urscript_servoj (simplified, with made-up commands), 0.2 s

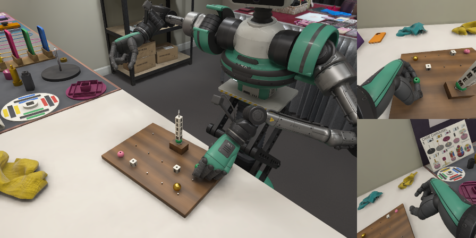R joints 143 90 -121 139 -127 56 -58, 492 -227 216, 54 61 -57, 75 -66 1, 18, tips 15 24 124, 15 70 125, 7 43 75, -10 40 66, -21 39 60. L joints 43 55 -44 124 35 -67 87, 517 128 14, 18 -49 -85, -94 -33 -1, 7, tips 17 -30 106, 18 -61 108, 6 -43 74, -9 -40 66, -21 -39 60. Torso joints 247. Camera 932 464 557, -58 -58 -57, -70 71 0
right: servoj([2.4900, 1.5722, -2.1071, 2.4307, -2.2159, 0.9808, -1.0086])
right: rq_move(208)
right: set_thumb([0.015, 0.024, 0.124])
right: set_index([0.015, 0.070, 0.125])
right: set_middle([0.007, 0.043, 0.075])
right: set_ring([-0.010, 0.040, 0.066])
right: set_little([-0.021, 0.039, 0.060])
left: servoj([0.7454, 0.9549, -0.7660, 2.1691, 0.6062, -1.1621, 1.5181])
left: rq_move(237)
left: set_thumb([0.017, -0.030, 0.106])
left: set_index([0.018, -0.061, 0.108])
left: set_middle([0.006, -0.043, 0.074])
left: set_ring([-0.009, -0.040, 0.066])
left: set_little([-0.021, -0.039, 0.060])
set_torso([0.247])

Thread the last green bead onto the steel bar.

right: rq_move(207)
right: set_index([0.015, 0.069, 0.125])
right: set_ring([-0.010, 0.040, 0.065])
left: servoj([0.7735, 0.9466, -0.7533, 2.1817, 0.6317, -1.2008, 1.5138])
left: rq_move(255)
left: set_thumb([0.018, -0.036, 0.104])
left: set_index([0.019, -0.056, 0.105])
left: set_middle([0.006, -0.043, 0.072])
left: set_ring([-0.010, -0.040, 0.064])
left: set_little([-0.021, -0.039, 0.057])
